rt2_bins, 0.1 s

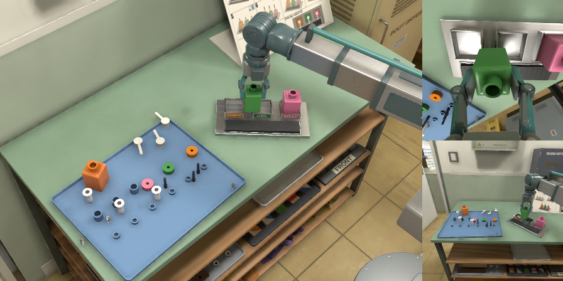R 675 171 110, 0 1 -100, -66 -75 -1, 48. Base. Camera -8 992 1184, 46 -44 -77, -68 -73 1

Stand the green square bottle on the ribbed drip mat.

0 127 123 125 127 129 125 147 128 128 128
